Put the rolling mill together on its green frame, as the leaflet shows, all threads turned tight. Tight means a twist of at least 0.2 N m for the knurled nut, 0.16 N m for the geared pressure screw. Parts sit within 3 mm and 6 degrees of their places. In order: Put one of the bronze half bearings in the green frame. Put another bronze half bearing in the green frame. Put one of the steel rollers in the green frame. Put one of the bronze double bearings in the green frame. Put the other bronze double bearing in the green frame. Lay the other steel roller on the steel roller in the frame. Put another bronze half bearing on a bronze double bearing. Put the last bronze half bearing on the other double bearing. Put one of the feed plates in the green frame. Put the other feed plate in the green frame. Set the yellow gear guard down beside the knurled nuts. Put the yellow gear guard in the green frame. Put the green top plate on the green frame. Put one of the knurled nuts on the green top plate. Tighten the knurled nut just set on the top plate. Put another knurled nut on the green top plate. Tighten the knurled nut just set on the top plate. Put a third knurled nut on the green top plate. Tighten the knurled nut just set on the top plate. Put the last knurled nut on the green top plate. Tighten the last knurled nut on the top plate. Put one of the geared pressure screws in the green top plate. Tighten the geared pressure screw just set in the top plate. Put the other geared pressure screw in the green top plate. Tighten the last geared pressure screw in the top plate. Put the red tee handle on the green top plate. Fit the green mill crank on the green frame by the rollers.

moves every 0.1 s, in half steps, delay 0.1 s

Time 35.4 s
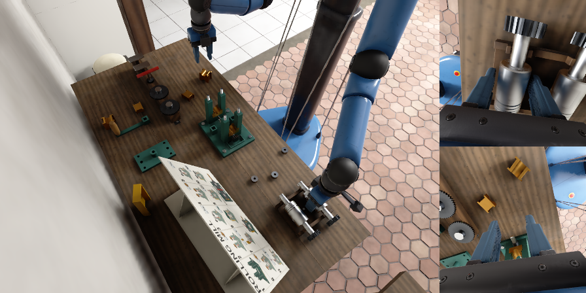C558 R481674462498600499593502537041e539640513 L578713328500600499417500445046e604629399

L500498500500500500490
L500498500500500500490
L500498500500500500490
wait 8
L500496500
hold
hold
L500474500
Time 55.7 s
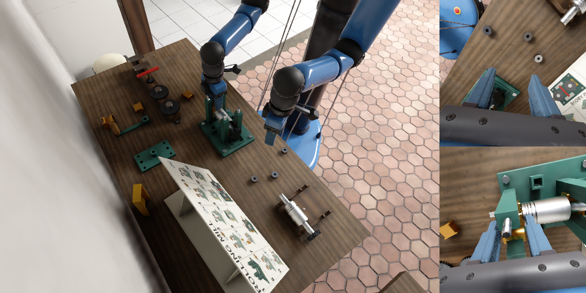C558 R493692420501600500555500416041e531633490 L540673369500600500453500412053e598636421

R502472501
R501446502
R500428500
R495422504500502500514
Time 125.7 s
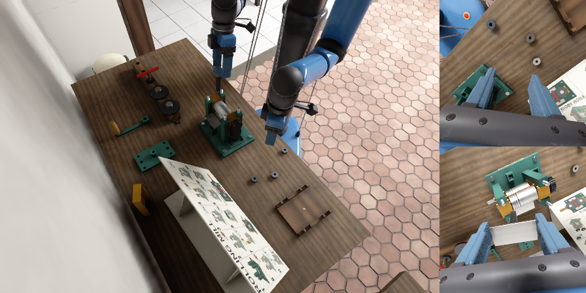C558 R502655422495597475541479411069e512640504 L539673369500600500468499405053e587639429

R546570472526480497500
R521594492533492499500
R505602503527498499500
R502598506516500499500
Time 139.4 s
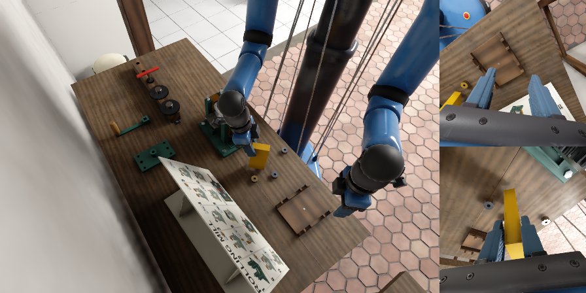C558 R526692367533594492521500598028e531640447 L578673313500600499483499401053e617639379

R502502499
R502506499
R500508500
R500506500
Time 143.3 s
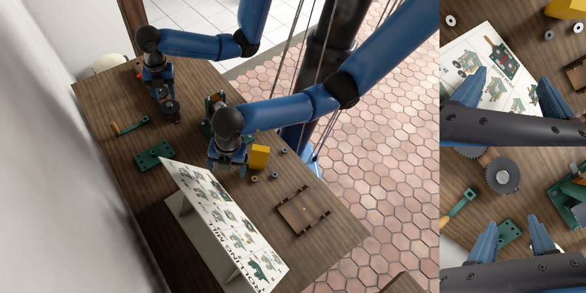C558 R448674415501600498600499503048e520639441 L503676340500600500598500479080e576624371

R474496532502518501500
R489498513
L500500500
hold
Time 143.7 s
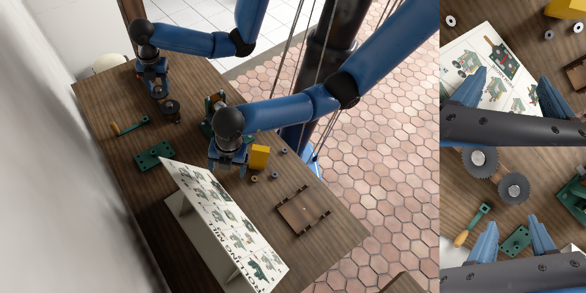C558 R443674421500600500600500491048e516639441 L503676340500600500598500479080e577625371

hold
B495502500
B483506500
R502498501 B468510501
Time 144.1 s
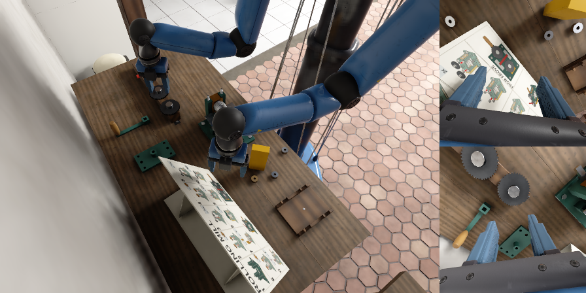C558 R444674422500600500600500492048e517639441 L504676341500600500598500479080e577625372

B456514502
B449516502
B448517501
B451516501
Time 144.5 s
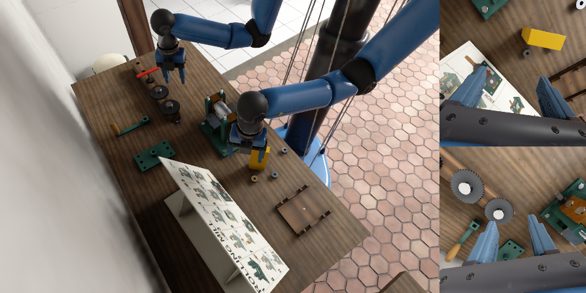C558 R460674435500600500600500492048e531639453 L520676355500600500598500479080e591625384

B460513501
B473509501
B488504500
hold
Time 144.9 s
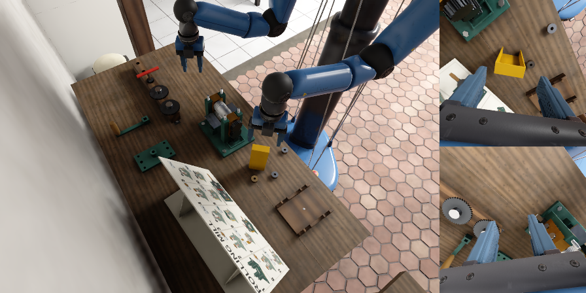C558 R473673447500600499600500492048e545639466 L533675366499600500598501479080e605625397

hold
hold
hold
hold
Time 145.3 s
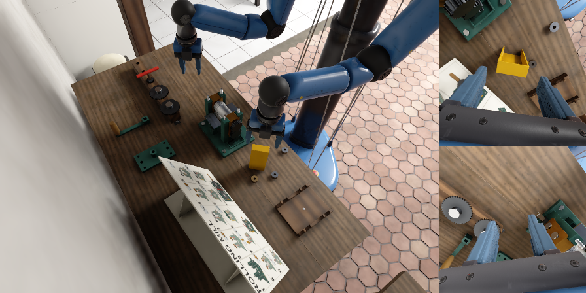C558 R471674445500600500600500492048e545639466 L532676365500600500598500479080e605625397

hold
hold
hold
hold
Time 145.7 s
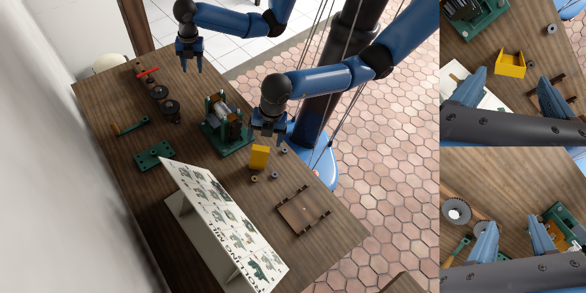C558 R472674446500600500600500492048e545639467 L533676366500600500598500479080e606625397

L494524495
L494546495
L497552497
L498546499
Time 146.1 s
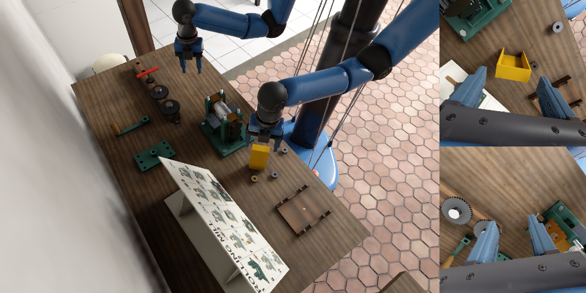C558 R472674446500600500600500492048e545639466 L531683365500600500598500479080e605624397

L499540498
L499534498500500500460
L500522500500500500460
L500508500500500500460
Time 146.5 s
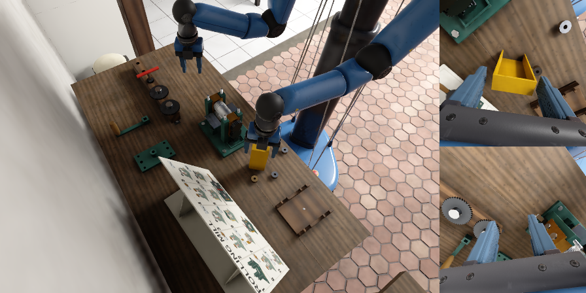C558 R472674446500600500600500492048e545639466 L531691364500600500598500479080e604623396

hold
hold
L501498502500500500460
L500500500500500500490
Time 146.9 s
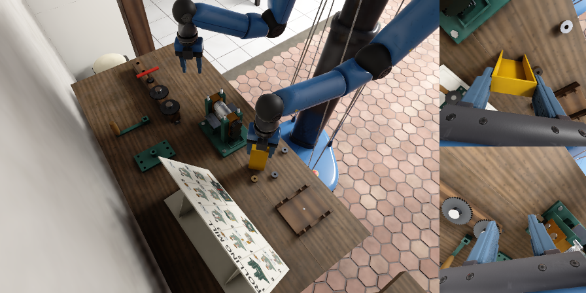C558 R472674446500600500600500492048e545639466 L531691364500600500598500479057e604623396

L500504500500500500490
L500504500500500500490
L500504500500500500490
hold
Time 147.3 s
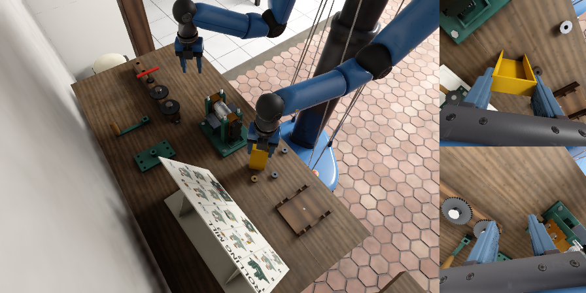C558 R472674446500600500600500492048e545639466 L531691365500600500598500479058e604623396

hold
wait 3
L500472500
L500440500
L495414506500496500500
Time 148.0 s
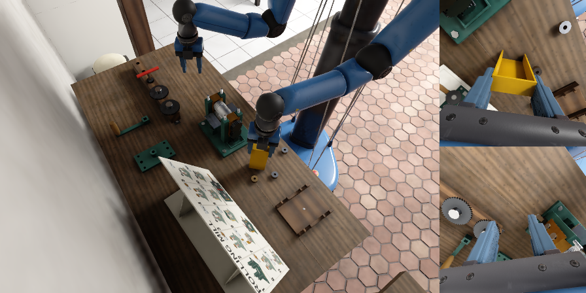C558 R472674446500600500600500492048e545639466 L531689365500600500598500479058e604624396

L492402515500488500500
L476406534500472500500
L461418551499454498500
L451428562499444498500
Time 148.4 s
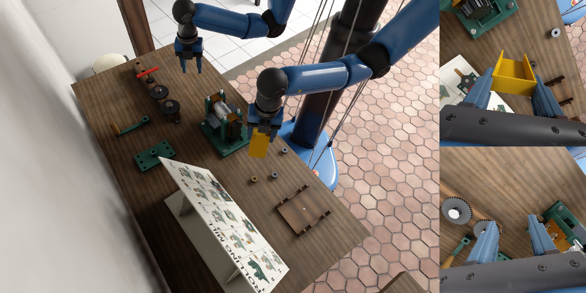C558 R472674446500600500600500492048e545639466 L529670368500600500600500490058e602623397

L448434567500438500500
L449438569500438500500
L454448563502444499500
L467478545501458502500
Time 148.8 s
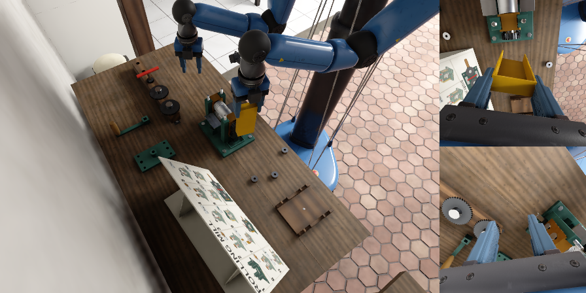C558 R471674446500600500600500492048e545639466 L517655382501600500594500535058e592616402

L482508526501474502500
L493512512
L499504502500498500500
hold
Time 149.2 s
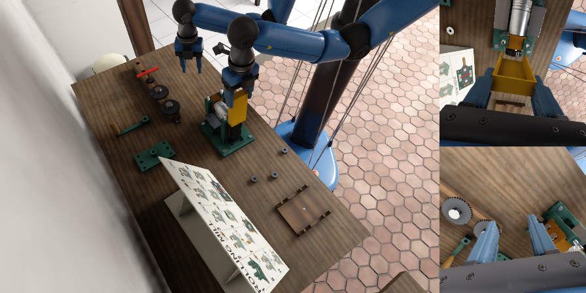C558 R472674446500600500600500492048e545639466 L512654389500600500584500554058e589613404

L500498500
L500502500
L504520499506498505500
L509540495510498507500
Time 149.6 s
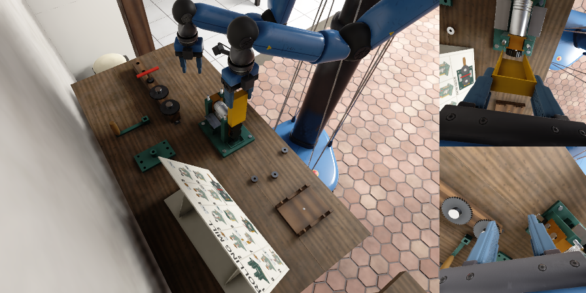C558 R472674446500600500600500492048e545639466 L512654389500600500584500554058e589613404

L509554489512500507500
L509562487514500506500
L508564485516500506500
L507562488514500506500
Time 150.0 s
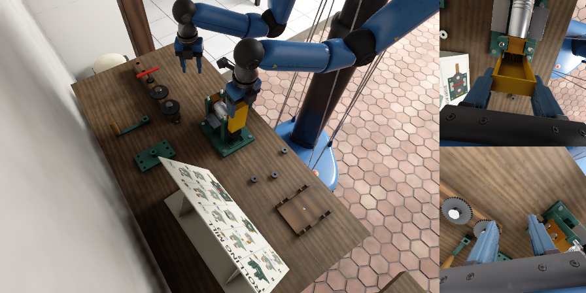C558 R472674446500600500600500492048e545639466 L514665387495599509584499555058e594617402

L502556491511500503500
L499552496508502500500
L497544497505502496500
L497536497503500495500
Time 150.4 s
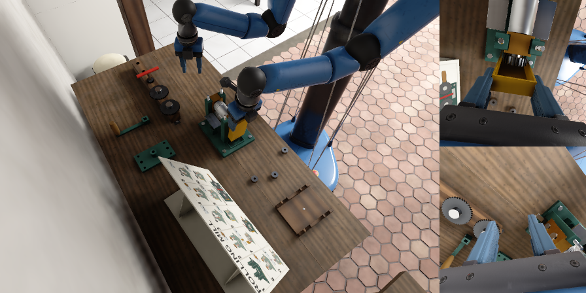C558 R472674446500600500600500492048e545639466 L515679385493598519584495554058e595617399

L498520499501500498500
hold
hold
hold
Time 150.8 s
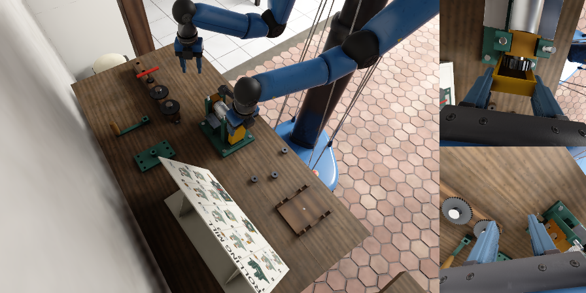C558 R472674446500600500600500492048e545639466 L514684385496598520584492554058e592614397

L499504498
L499510498
L497508497
L496502495
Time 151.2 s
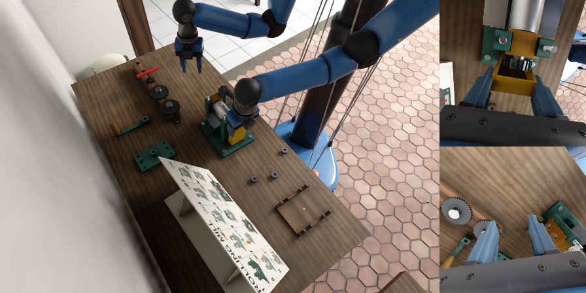C558 R472674446500600500600500492048e545639466 L514685385496598520584492554058e592614397

L495498491
L497498488499500502500
L501500496494498508500
L506504507487496512500
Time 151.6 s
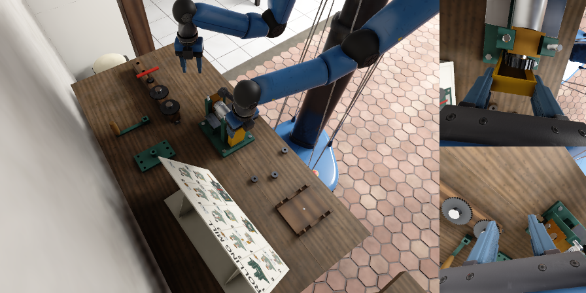C558 R472674446500600500600500492048e545639466 L514685384496598521584492553058e591613397

L501502512481496506500
L493498512480498497500
L487500514478500490500
L486502517478500490500
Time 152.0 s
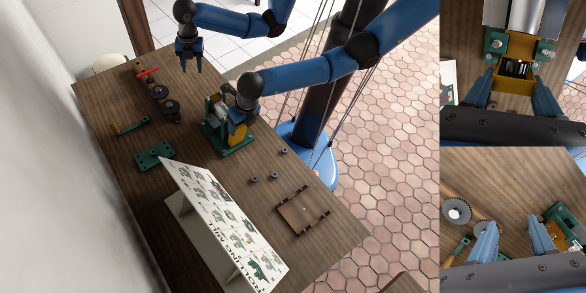C558 R472674446500600500600500492048e545639466 L514686387493599510584500555058e594618401

L491504511486500494500
L495504506
L499502502
hold
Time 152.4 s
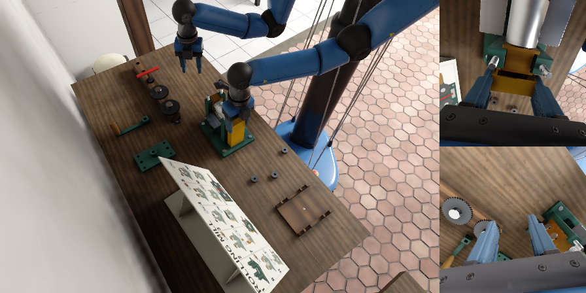C558 R471674446500600500600500492048e545639466 L513687389500600500584500555058e590614405

L500500500
hold
hold
hold
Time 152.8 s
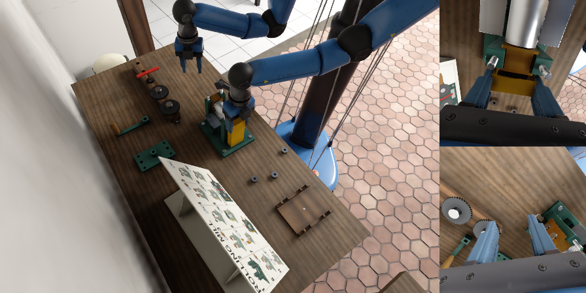C558 R472674446500600500600500492048e545639466 L513687389499600500584500555058e590615405

L498500501
hold
hold
L498500499501500502510
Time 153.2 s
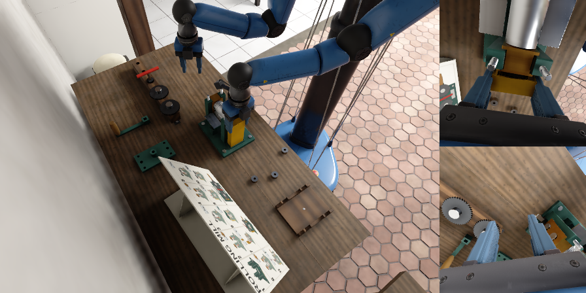C558 R472674446500600500600500492048e545639466 L513687389500600500584500555058e590614405

hold
hold
L498500501
hold
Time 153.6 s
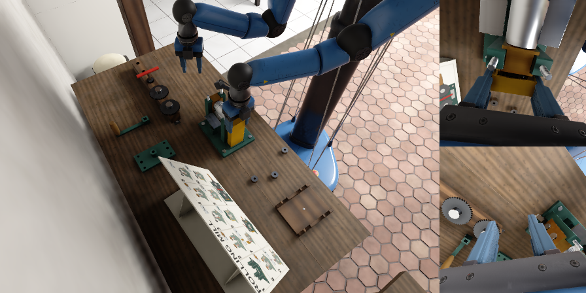C558 R472674446500600500600500492048e545639466 L513687389500600501584500555058e590614405

hold
R497506488500498500500 L502484499
R490516465500494500500 L502458499
R483526442500490500500 L520448490
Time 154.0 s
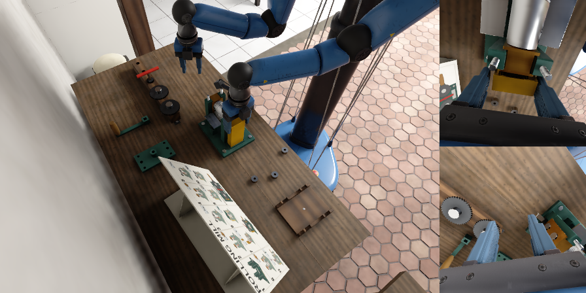C558 R471674445500600500600500493048e545639466 L512686389499600500584501555068e590615405

R481534426500488500500 L550460473499498498500
R476538417500486500500 L576476459499496498500
R475540414500486500500 L588488452
R478538415499486502500 L596496450500496500500
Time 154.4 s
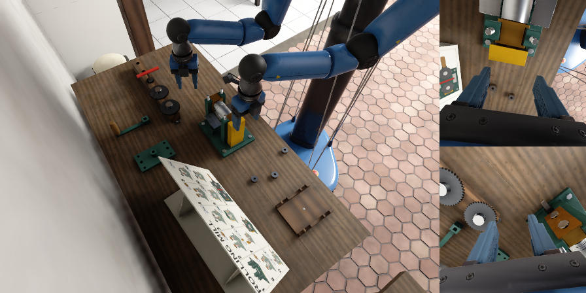C558 R467682430501600500600499502048e538637461 L522677384499600500583501556068e600622404

R478538415499486502500 L596498450
R476538417498486501500 L596498450499496498500
R475536422498486501500 L594498450
R479532433498488501500 L594498450501496498500
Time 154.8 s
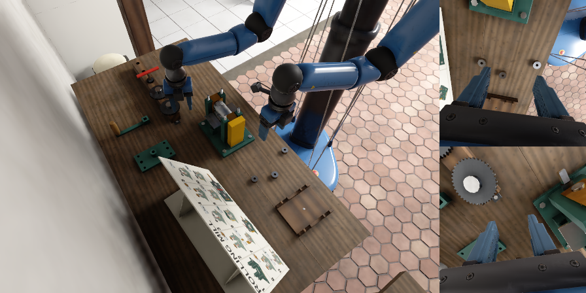C558 R462691411500600501599500513048e530634453 L542676373498600500581502558068e616631403

R485524448498492501500 L596498450501496498500
R491514467 L596498450499496498500
L596498450499496498500
L596496451499496498500
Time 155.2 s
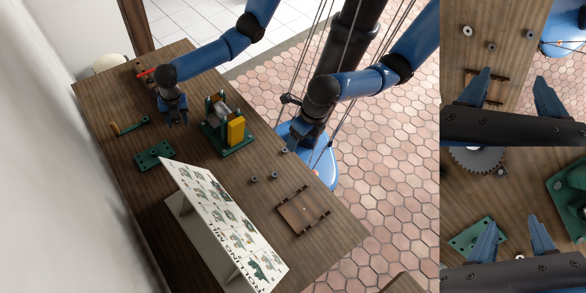C558 R458697400501600500598499519048e523629445 L563675362499600500580501560068e630636403

L596496451498496499500
R500498500500498500500 L596498450498496499500
L594498450499496498500
L592498451
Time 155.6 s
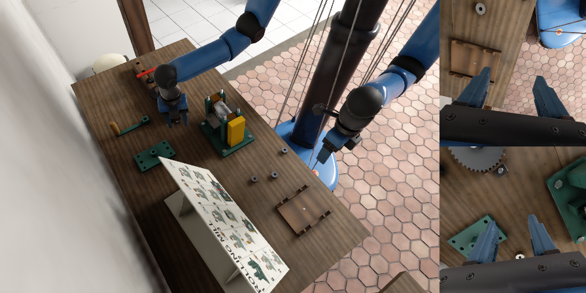C558 R458696400500600500598500519048e523629445 L584674352499600500578501563068e640638405

L590498451499496498500
L578498459
L560498468499498498500
R501500502 L538498479
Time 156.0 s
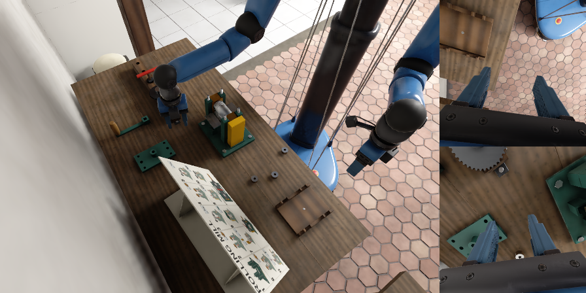C558 R458696399500600500598500520048e523629445 L603674342499600500576501565068e645639406

L516500491
hold
L500500500
hold
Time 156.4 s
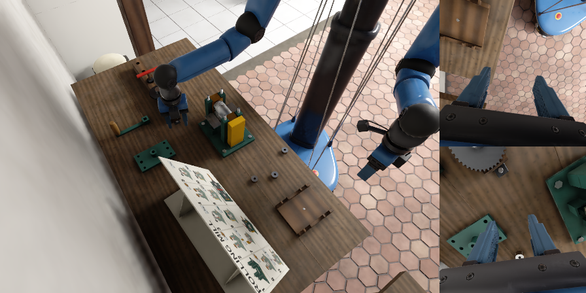C558 R458696399500600500598500520048e523629445 L608674339500600500576501565068e646639406

B501500500
B506498500
B513496500
B520494501
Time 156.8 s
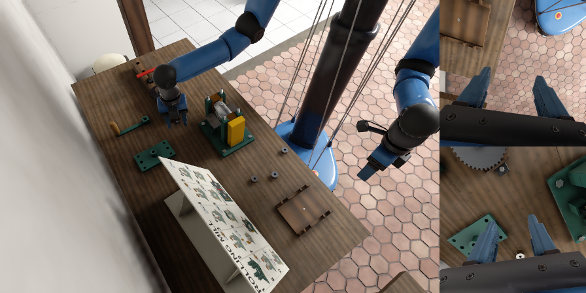C558 R457696399500600500598500520048e522629445 L607673338499600499576501565068e645639405

B525493501
B529491501
B531491501
B532491501
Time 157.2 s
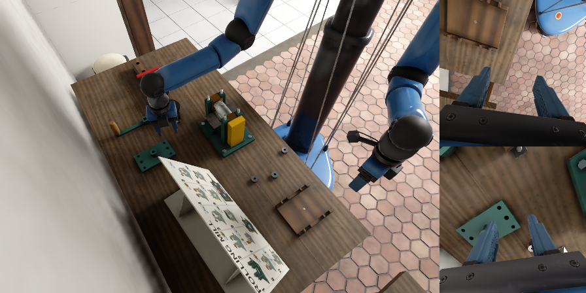C558 R448696389500600500598500520048e515629437 L598674329500600500576500565068e637639397

B531491501
B528491501
B524493501
B520494500
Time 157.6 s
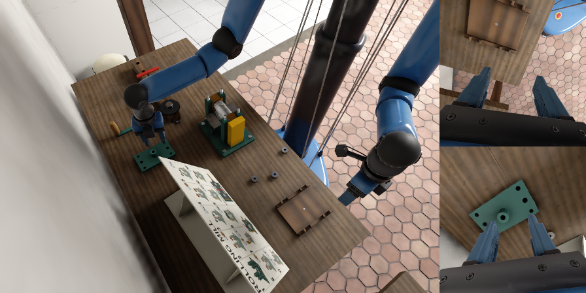C558 R439697379500600500598500520048e504629427 L589674320500600500576500565068e627639388

B514496500
B507498500
hold
hold
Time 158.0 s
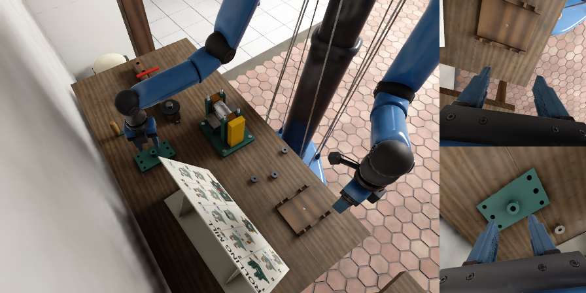C558 R435697375501600500598499520048e500629422 L584674316500600500576500565068e622639383

hold
hold
hold
R498506499
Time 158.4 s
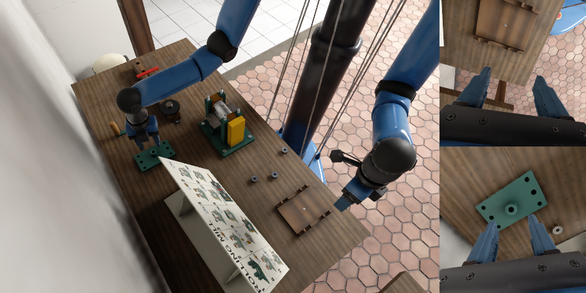C558 R436696376500600500598500520048e500629422 L585674317500600500576501565068e623639383

R499528502
R498552507500502500500
R498560509
R498558507501502502500
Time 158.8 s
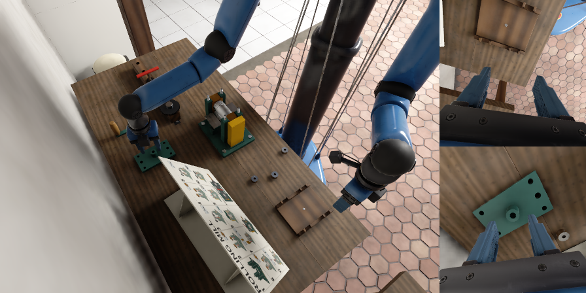C558 R435704376501600500598499519048e499629421 L585674316500600500576500565068e622639383

R499550502
R500538500500500500460
R500524500500500500460
R500508500498500501460
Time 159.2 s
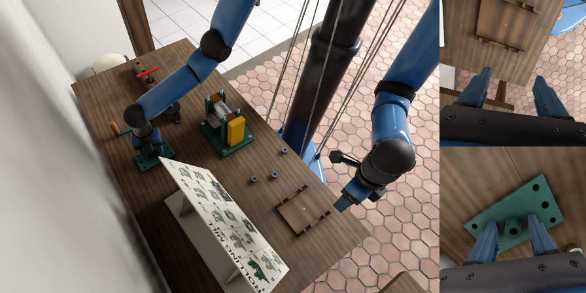C558 R435715377501600501598499519048e496626420 L585674316500600500576500565068e623639383

R500500500
hold
R500500500500500500464
hold
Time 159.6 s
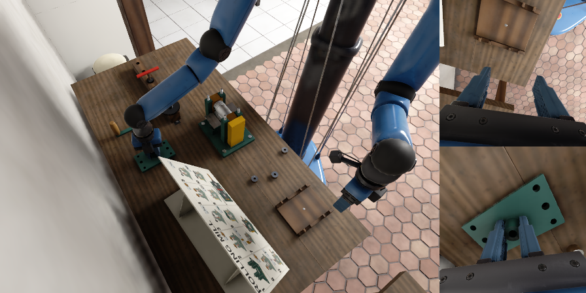C558 R435715377500600500598500519022e495626419 L585674316500600500576500565068e623639383

hold
hold
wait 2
R500468500 L526500488500490500500
R500434500 L555500476500480500500
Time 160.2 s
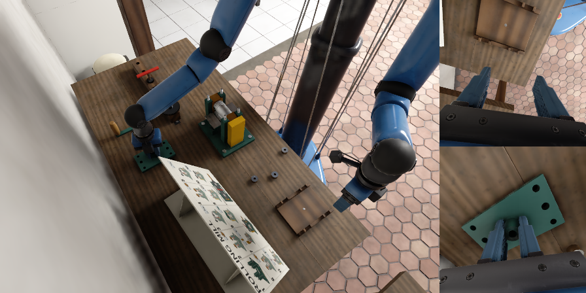C558 R435715377500600500598500519022e495626420 L586674316500600500575500566068e623639383

R499402496 L576498468500474500500
R508382500501502502500 L586498467500472500500
R534384501501508502500 L575498472500476500500
R559404502500512500500 L555500480499484498500
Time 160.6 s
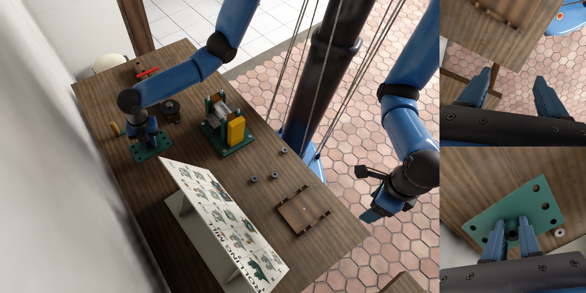C558 R436694377500600500598500517022e501630423 L602674309500600500561500580068e625639382

R585436505500516500500 L528500490499492498500
R599458505498520501500
R608468506498522499500
R607468504499522498500
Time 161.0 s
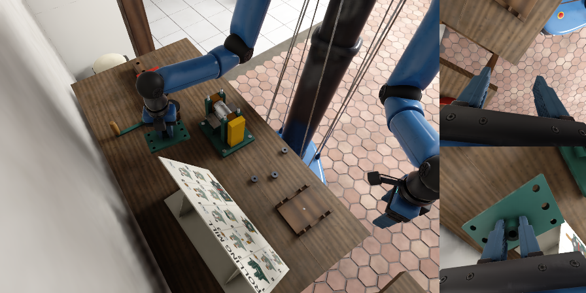C558 R455683378500600500600500504022e513636429 L607674307500600500556500583068e626639381

R609468494500522500500
R607466480500524500500
R602466464498526499500
R591466449498528499500 L502500499
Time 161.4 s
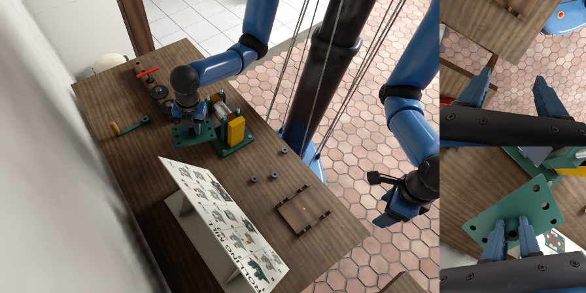C558 R478677376500600500599500486022e526639436 L607674307500600500556500583068e626639381

R578464432498528501500
R567464416496526501500
R556466405496524499500
R547466401496524499500
